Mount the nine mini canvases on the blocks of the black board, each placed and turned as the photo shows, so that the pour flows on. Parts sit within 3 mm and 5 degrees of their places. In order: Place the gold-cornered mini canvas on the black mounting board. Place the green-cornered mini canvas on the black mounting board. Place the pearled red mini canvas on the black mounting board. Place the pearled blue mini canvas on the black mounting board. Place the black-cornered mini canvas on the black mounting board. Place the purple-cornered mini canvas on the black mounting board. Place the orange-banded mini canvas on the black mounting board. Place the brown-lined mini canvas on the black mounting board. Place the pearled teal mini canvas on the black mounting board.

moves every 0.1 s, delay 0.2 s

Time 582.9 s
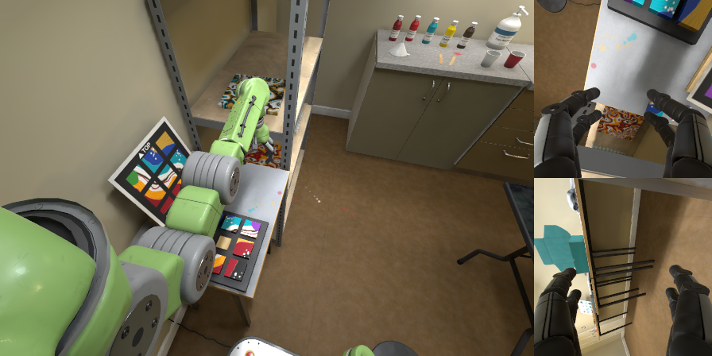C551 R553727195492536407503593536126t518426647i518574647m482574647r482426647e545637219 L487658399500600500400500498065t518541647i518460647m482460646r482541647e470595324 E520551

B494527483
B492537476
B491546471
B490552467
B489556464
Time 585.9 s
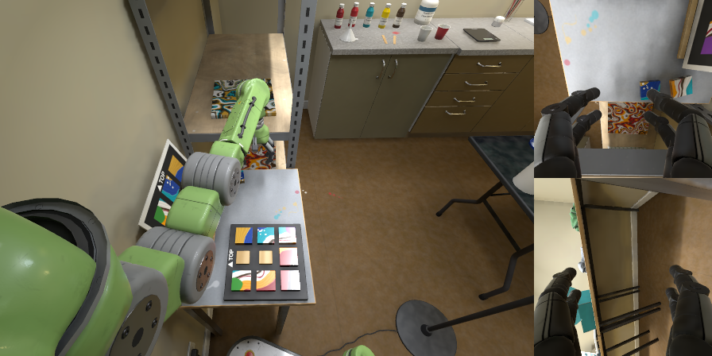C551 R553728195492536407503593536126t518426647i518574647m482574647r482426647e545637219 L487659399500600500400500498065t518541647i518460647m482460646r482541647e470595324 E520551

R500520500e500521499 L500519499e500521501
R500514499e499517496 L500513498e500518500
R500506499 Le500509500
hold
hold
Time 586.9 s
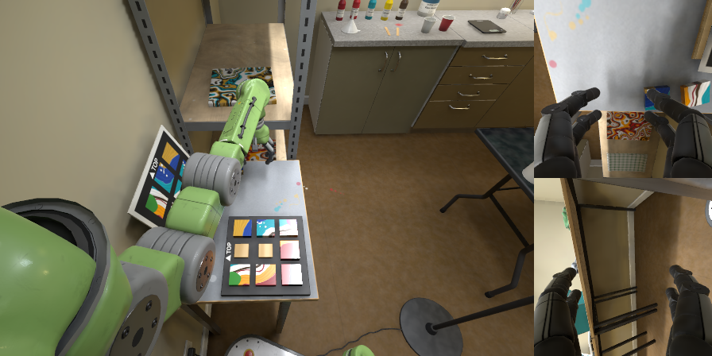C551 R553728195492536407503593536126t518426647i518574647m482574647r482426647e545638219 L487659399500600500400500498065t518541647i518460647m482460646r482541647e470595324 E520551

L473510503500499500500
L458509502500497500500
R499500499 L453506501501496500500
L451506500501495500500
L452506500500494500500
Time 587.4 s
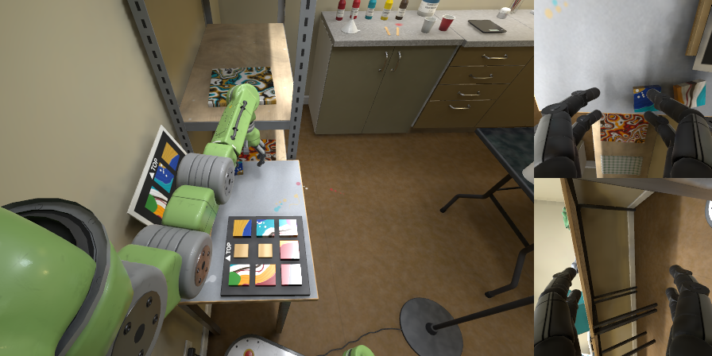C551 R553728195492536407503593536126t518426647i518574647m482574647r482426647e545638218 L477664401500600499400500496065t518541647i518460647m482460646r482541647e466597325 E520551

L453505501500492500500
L454506501500490500500
L460506501500489501500
L468505501501489501500
L479503500501491501500
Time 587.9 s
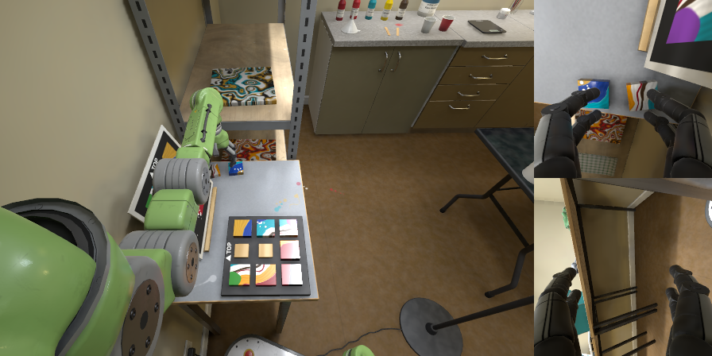C551 R553728195492536407503593536126t518426647i518574647m482574647r482426647e545638219 L451668402501600499402500481065t518541647i518460647m482460646r482541647e454599325 E520551

L488502500500494500500
L495500499
hold
hold
hold
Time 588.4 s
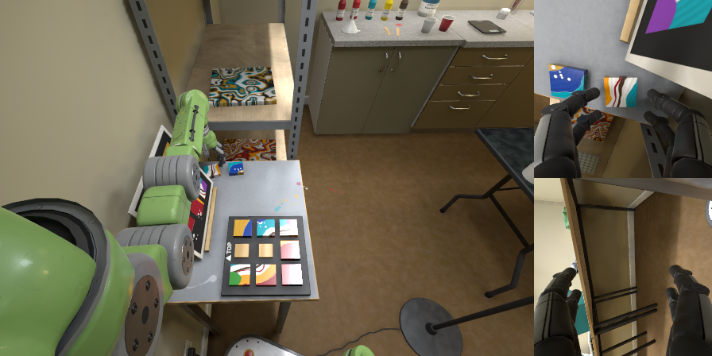C551 R553728195492536407503593536126t518426647i518574647m482574647r482426647e545638219 L443670403500600499405500469065t518541647i518460647m482460646r482541647e449599327 E520551

L500499499
L501501499500499500500
L503503500500498500500
L504507500501498500500
L502512500
L500514499
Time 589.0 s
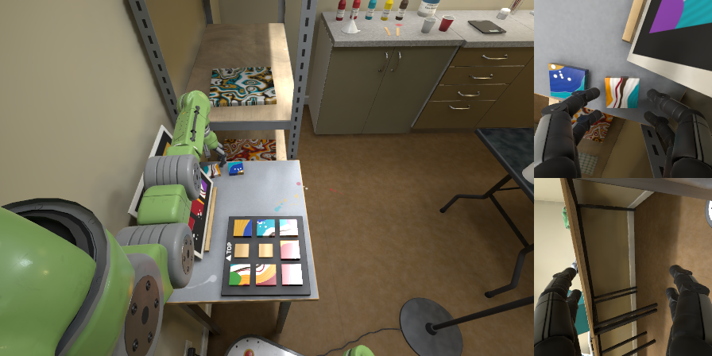C551 R553728195492536407503593536126t518426647i518574647m482574647r482426647e545638219 L443671403500600500405500468065t518541647i518460647m482460646r482541647e449599327 E520551

L500511499
L500509498
L500506498
L500502499
L501500499
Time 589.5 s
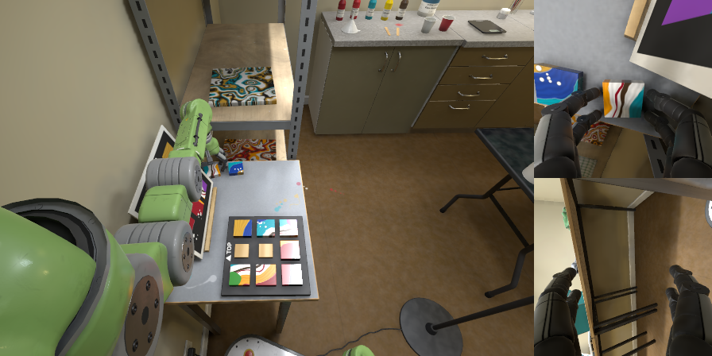C551 R553728195492536407503593536126t518426647i518574647m482574647r482426647e545638219 L444678403500600500406500467065t518541647i518460647m482460646r482541647e449601327 E520551

hold
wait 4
L500498498
hold
L500499498
hold
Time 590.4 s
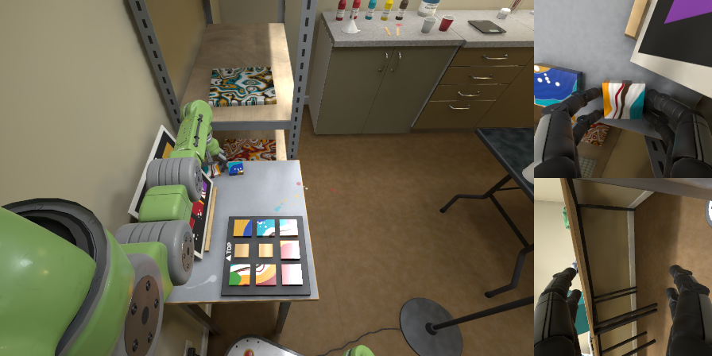C551 R553728195492536407503593536126t518426647i518574647m482574647r482426647e545638219 L444678403500600500406500467065t518541647i518460647m482460646r482541647e449601327 E520551

hold
Lt500497500i500503500m500503500r500497500
Lt500495500i500505500m500505500r500495500
Lm500505500
Lt500499500i500501500m500501500r500499500
Lt500490498i500514498m500514498r500486498
Lt500497500i500502500m500502500r500498500
Lt500492498i500511498m500511498r500489498
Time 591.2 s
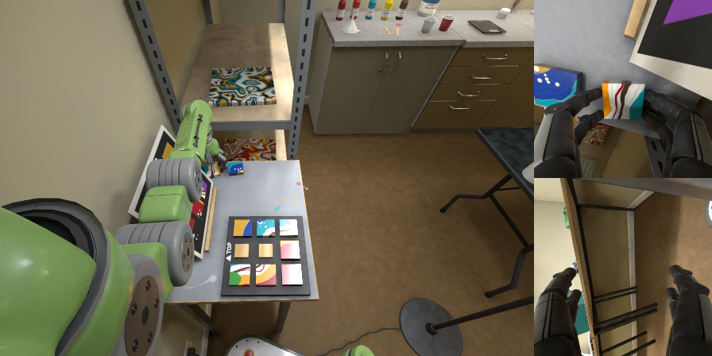C551 R553728195492536407503593536126t518426647i518574647m482574647r482426647e545638219 L444678403500600500406500467057t518536647i518464647m482464647r482536647e449601327 E520551

Lt500499500i500501500m500500501r500499500
Li500501500
L500496499
L500493499m500501500
L501484498m500502499
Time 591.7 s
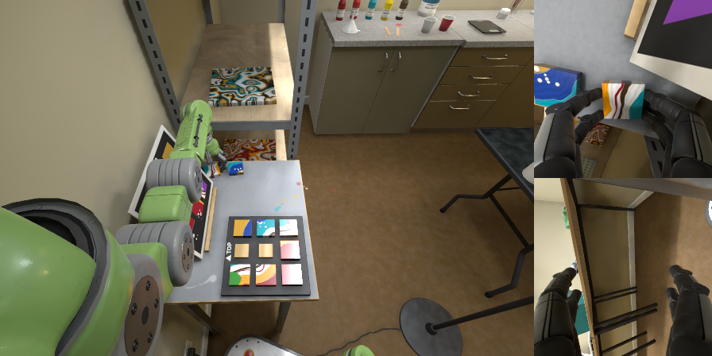C551 R553728195492536407503593536126t518426647i518574647m482574647r482426647e545638219 L444678403500600500406500467054t518535647i518465647m482465647r482535647e449601327 E520551

L502474498r500498500e502497498
L509463499
L518456499500498500500t500498500m500502499
L531455499499490500500i500503499r500497500e515483502
Re500501501 L542459499499480500500m500503500e520482503
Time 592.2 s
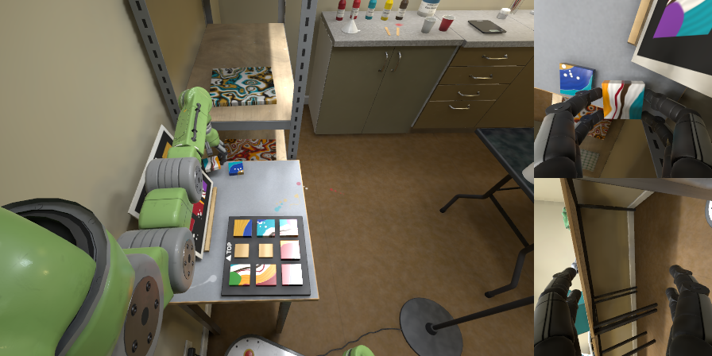C551 R553728195492536407503593536126t518426647i518574647m482574647r482426647e545638218 L446665403500600501406500467054t518535647i518465647m482465647r482535647e450599326 E520551

L549466498500467500500m500503500
L551473496500456500500i500503500e524488501
L549480494499452500500t500497500r500497500e523493501
L546485493499451499500e521494500
L542488491499452495500i500504500m500503500r500496500e516495497
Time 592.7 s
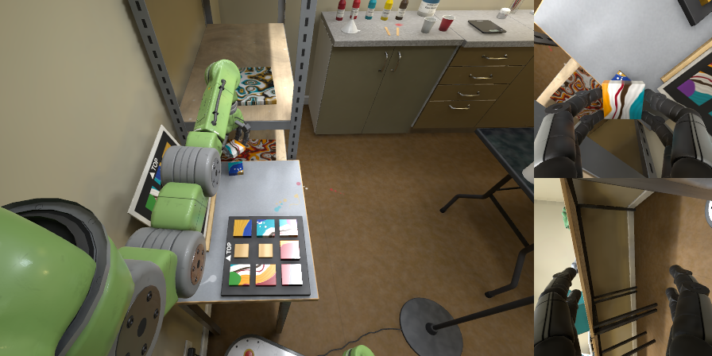C551 R553728195492536407503593536126t518426647i518574647m482574647r482426647e545638218 L470647402499600501439500421053t518535647i518465646m482465647r482535647e460591325 E520551

L537491490499456491500m500504500e509500494
L528493491500465484500t500497499r500496499
L519496491502474477500
L513498492504480473500
L510498493506483472500i500505499
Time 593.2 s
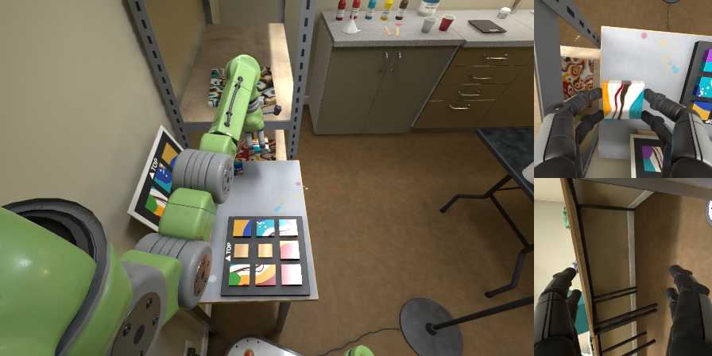C551 R553728194492536407503593536126t518426647i518574647m482574647r482426647e545638218 L490642398517599503512501401053t518534647i518465647m482465647r482534647e466591322 E520551

L509499493508485473500
L509499493510486474500m500505499
L510500493512487474500
L510500493513487475500i500505499
L509501493514487476500
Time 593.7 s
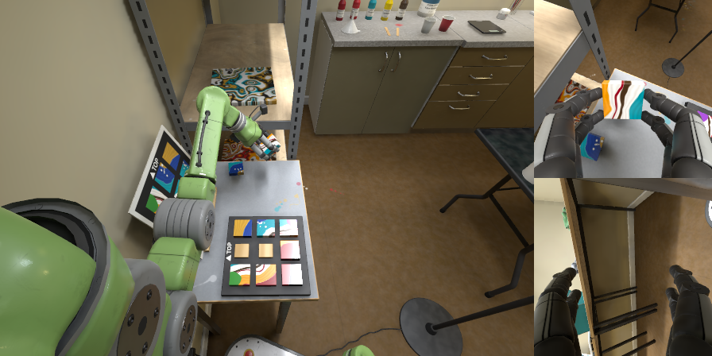C551 R553728195492536407503593536126t518426647i518574647m482574647r482426647e545638219 L498641395558577527542500409053t518534647i518465647m482466647r482534647e458606305 E520551

L509501493516487477500
L510501493517487478500
L511501492517486479500m500505499r500495499
L512502492518485481500i500505499
L513502491519484483500
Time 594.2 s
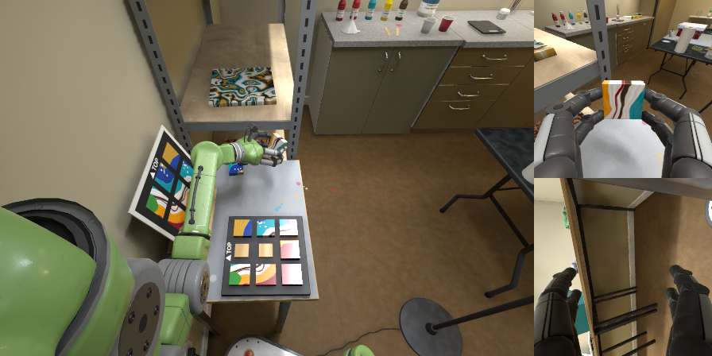C550 R553728195492536407503593536126t518426647i518574647m482574647r482426647e545638219 L504640393572536559564500423053t518534647i518466646m482466647r482535647e455624282 E520551

L514501490519482485500
L515501490517479488500t500496499i500506500
L517502489510476493500
L519502487503473498500
L518498487496475502500
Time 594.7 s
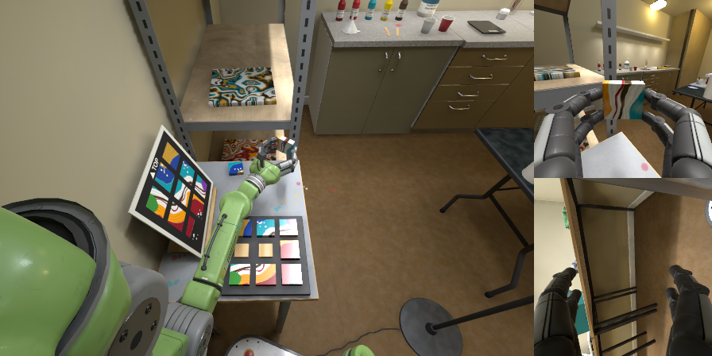C550 R553728195492536407503593536126t518426647i518574647m482574647r482426647e545638219 L511639389551495586586500449052t518534646i518466647m482466646r482534646e456637263 E520551

L516496488489478503500r500494500e509483507
L514497490483481504500
L513499491478483503500
L511498492475483502500i500506499
L510498493473484501500t500496500
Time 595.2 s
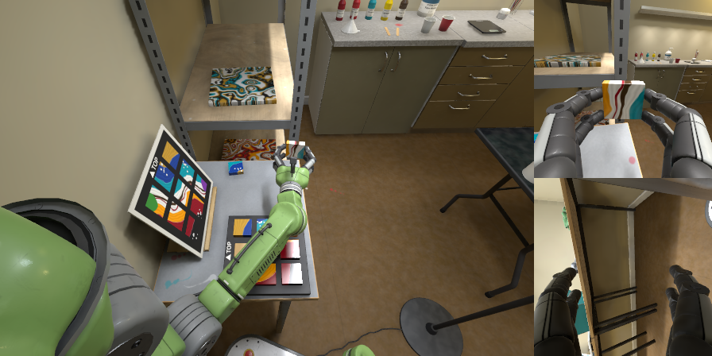C550 R553728195492536407503593536126t518426647i518574647m482574647r482426647e545638219 L519638384511513599599499489052t518534646i518466647m482466646r482534647e459632264 E520551

L509497493473486499500r500494499
L508497493473486497500
L507497494473486495500m500505500
L506497494473486494500
L505498494473486493500t500495499
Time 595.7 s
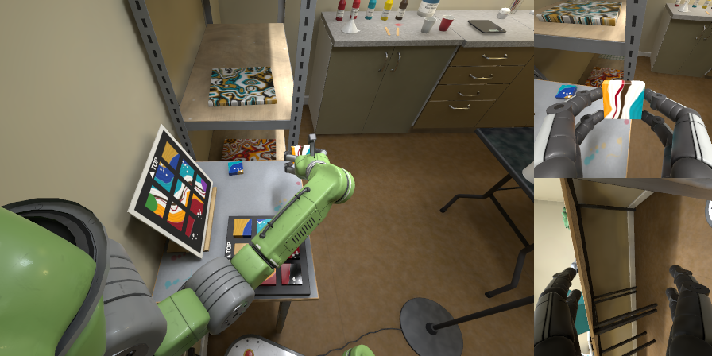C550 R553728195492536407503593536126t518426647i518574647m482574647r482426647e545638219 L524638380486558580599500517052t518534647i518466647m482466646r482534647e475618277 E520551

L505498494473486491500
L505498494474485489500m500506499
L505497493475484488500
L503497494482488491500
L501498497492494496500
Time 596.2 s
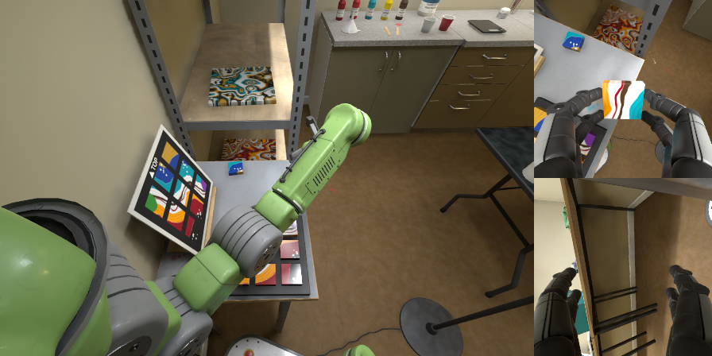C551 R553728195492536407503593536126t518426647i518574647m482574647r482426647e545637218 L527639375483591537590499543052t518534647i518466647m482466647r482534647e487600294 E520551

L499500498498499499500i500507498
hold
hold
hold
Li500507499
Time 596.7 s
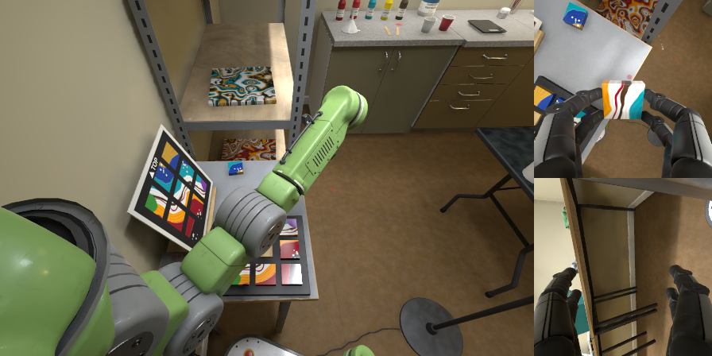C550 R553728195492536407503593536126t518426647i518574647m482574647r482426647e545637218 L528638374486596525586500550052t518534647i518466646m482466647r482534647e489594300 E520551

L498500501r500494498
hold
hold
L500499498499498499500r500493499
L502499495491490493500
L504500491484481488500
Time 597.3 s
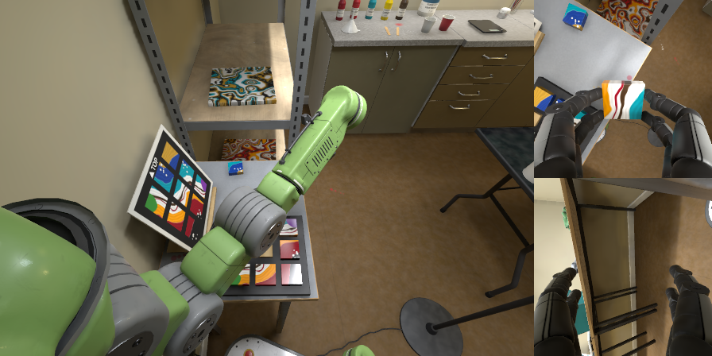C551 R553728195492536407503593536126t518426647i518574647m482574647r482426647e545637218 L528639374486596525586500550052t518534647i518466646m482466647r482534646e489595300 E520551

L506501485485471487500
L506501479490462490500m500506498
L505501473496456494500t500496499i500508500
L502502470499452498500
L497504469500451500500m500507499r500493500
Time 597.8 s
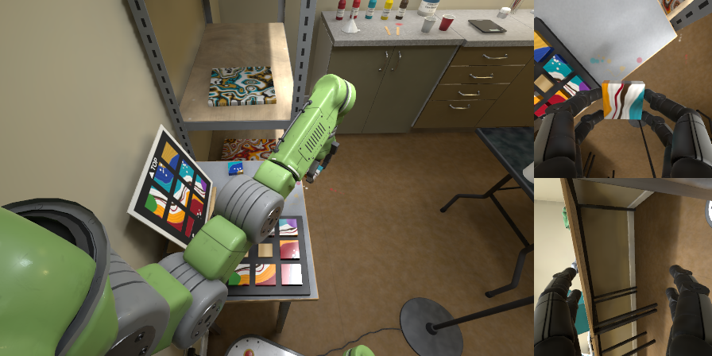C551 R553728194492536407503593536126t518426647i518574647m482574647r482426647e545637218 L531639367498600501557500582052t518534647i518466646m482466647r482534646e488593304 E520551

L493505470500451500500e489513478
L487507470499451500500
L481509470499451500500
L475511469500450500500m500506500
L470512468499451500500t500495499i500507499
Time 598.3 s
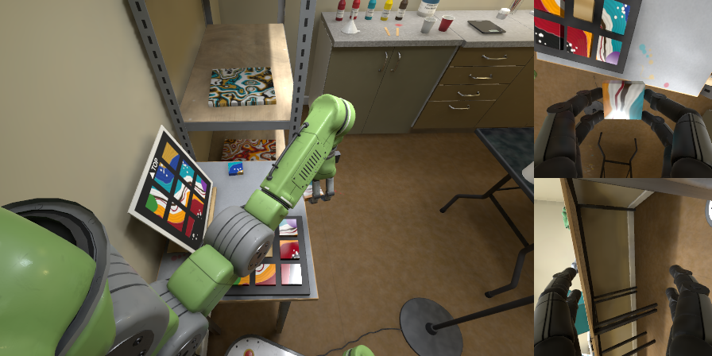C550 R553728195492536407503593536126t518426647i518574647m482574647r482426647e545638219 L529642351500600500468500595052t518534646i518466647m482466646r482534647e483603294 E520551

L463515467499451501500
L458519467499453501500
L456524468499460501500i500507498m500507499e467516461
L457528471499469501500e468515461
L464531477499482501500e474514466
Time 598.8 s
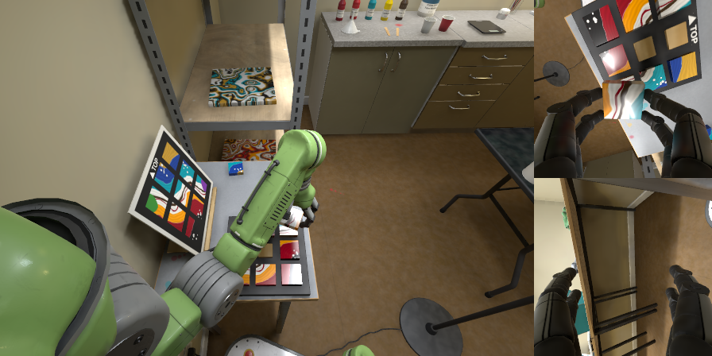C550 R553728195492536407503593536126t518426647i518574647m482574647r482426647e545638219 L512650334501600501405500531052t518534646i518466647m482466647r482534647e468616276 E520551

L474532483500493501500r500492499e481513474
Re501497503 L486526491
L494520496
L498511499t500495500r500492498
hold
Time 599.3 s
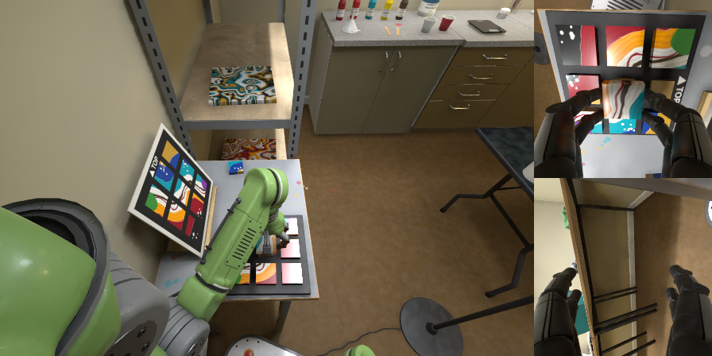C550 R553727195492536407503593536126t518426647i518574647m482574647r482426647e545637219 L496664323500600501400500500052t518534646i518466646m482466647r482534647e456623261 E520551

hold
hold
L501502498501499500500t500495499i500508499
L503504498502498499500
L502506499
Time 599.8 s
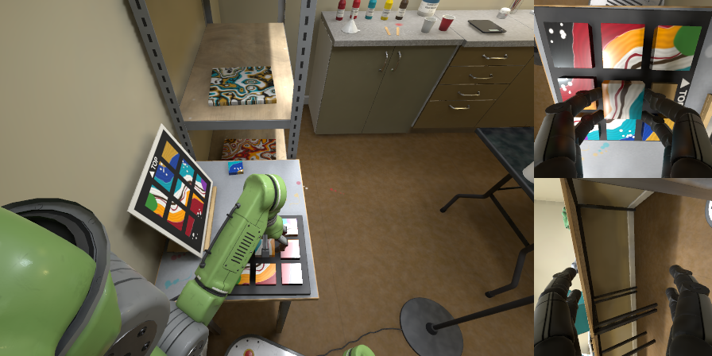C550 R553727195492536407503593536126t518426647i518574647m482574647r482426647e545637220 L495668323500600500400500500052t518534647i518466646m482466647r482534646e455624260 E520551

L500507499500500498500
L499507499500500496500
L498506499500500494500r500493499
L497505499501500493500
L497504499501500492500
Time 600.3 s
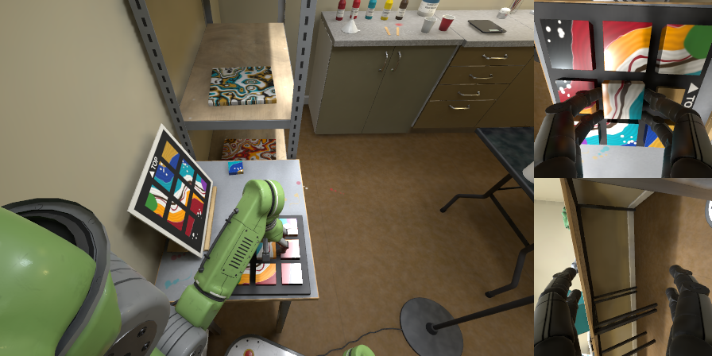C550 R553727195492536407503593536126t518426647i518574647m482574647r482426647e545637220 L496671322503600502400503499052t518534647i518466646m482466647r482534646e454627258 E520551

L498503500500500494500
L499503500500500497500i500509499m500508498
hold
hold
hold
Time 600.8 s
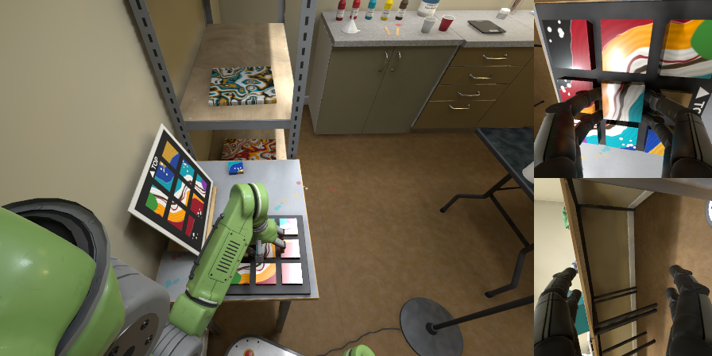C550 R553727195492536407503593536126t518426647i518574647m482574647r482426647e545637220 L495672323514599503401514499052t518534647i518466647m482466647r482534646e453630255 E520551

L501498499499500504500t500495499m500508499
L502495499499500509500
L503493499499500510500
L502492500500500508500
L501491500500500504500i500509499
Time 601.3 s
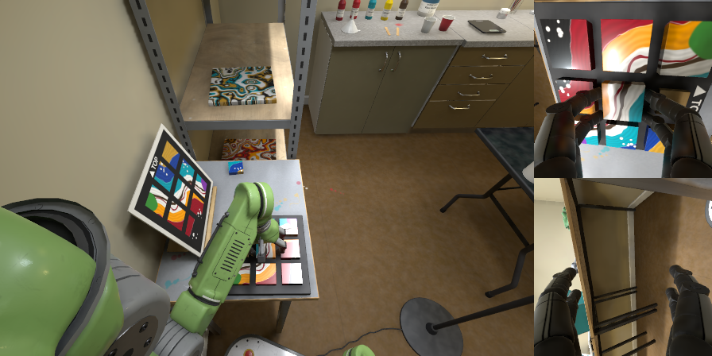C550 R553727195492536407503593536126t518426647i518574647m482574647r482426647e545637220 L495672322508600503400508499052t518534647i518466647m482466646r482534646e453629256 E520551

L500490499
hold
Lm500508500
hold
L500499500
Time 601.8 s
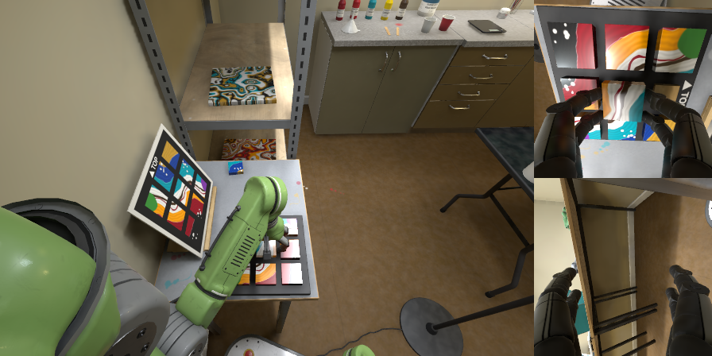C550 R553727195492536407503593536126t518426647i518574647m482574647r482426647e545637220 L496667322501600502400501499052t518534647i518466647m482466646r482534646e455626259 E520551

hold
hold
hold
L498504502498501495500t500494498r500492499
L497507503497503490500
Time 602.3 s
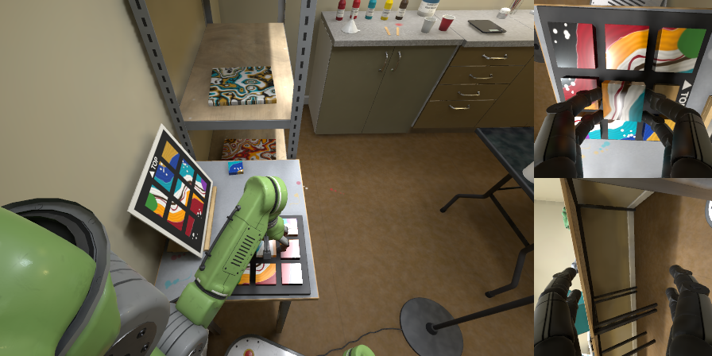C550 R553727195492536407503593536126t518426647i518574647m482574647r482426647e545637220 L496667322501600502400501499052t518534647i518466647m482466647r482534647e455626259 E520551

L498508503498502491500m500509498
L499508501499501495500t500494499
L499507499500500496500
L498507499500500495500
L498505499500500492500i500509498
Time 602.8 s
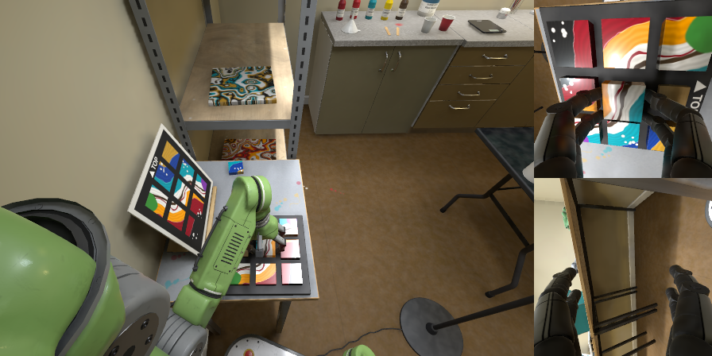C550 R553727195492536407503593536126t518426647i518574647m482574647r482426647e545637219 L496671323513599498401513501052t518534646i518466647m482466647r482534647e454628258 E520551

L498502500501500491500m500508498
L498503500500500493500
L499505500t500493500
L500505500499500498500r500491500
Lt500494500
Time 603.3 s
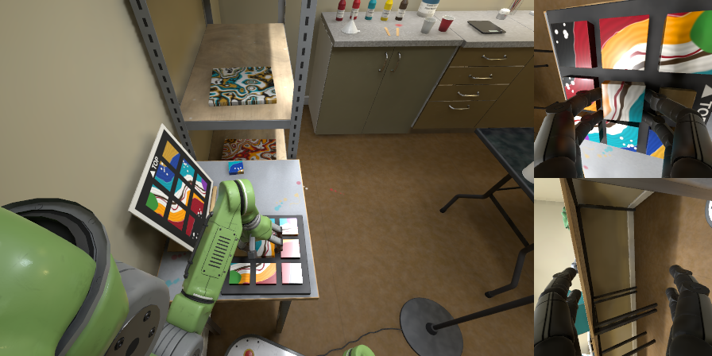C550 R553727195492536407503593536126t518426647i518574647m482574647r482426647e546637220 L495672324525597499403525501052t518534646i518466646m482466646r482534646e453631255 E520551

Lr500492500
Lm500509499
L501505500500500500500
L502502500500500505500
L503499500500501509500
L503496500499501509500
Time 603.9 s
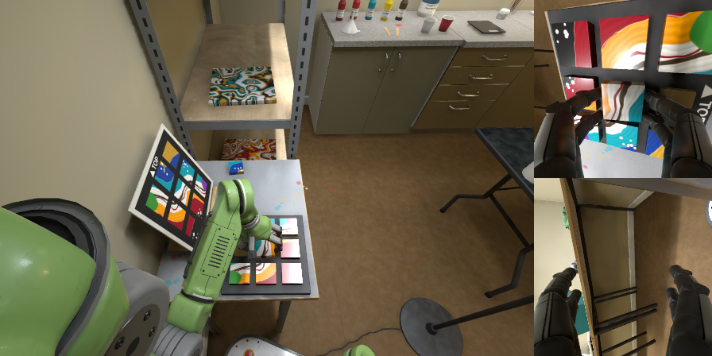C550 R553727195492536407503593536126t518426647i518574647m482574647r482426647e546637220 L495672324525597499403525501052t518534646i518466646m482466646r482534646e453631255 E520551

L502493500500500508500
L501490499
L500490499500500501500
L500494499
Li500510499r500492498
